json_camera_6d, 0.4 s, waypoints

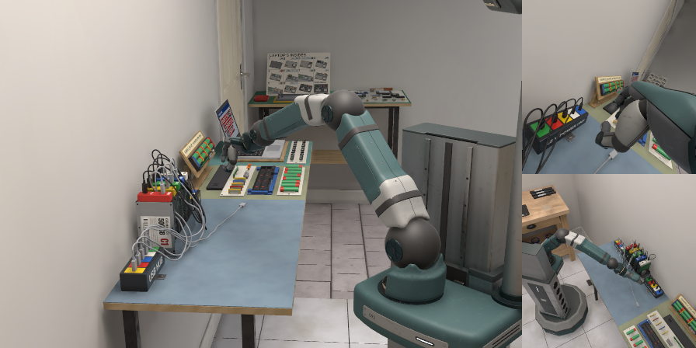R -116 -24 1900, -44 77 46, -18 -57 80, 12, tips 17 28 106, 17 66 108, 6 43 74. Base. Camera 681, -2 -96 -29
{"arm": {"position": [-0.116, -0.024, 1.900], "rotation": [-0.881, -0.266, -0.392, -0.182, -0.574, 0.798], "gripper": 0.012, "thumb": [0.017, 0.028, 0.106], "index": [0.017, 0.066, 0.108], "middle": [0.006, 0.043, 0.074]}, "base": [0.000, 0.000, 0.000]}

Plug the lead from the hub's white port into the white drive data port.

{"arm": {"position": [-0.095, -0.002, 1.948], "rotation": [-0.872, 0.128, -0.473, -0.475, -0.457, 0.752], "gripper": 0.012, "thumb": [0.017, 0.028, 0.106], "index": [0.017, 0.066, 0.108], "middle": [0.006, 0.043, 0.075]}, "base": [0.000, 0.000, 0.000]}
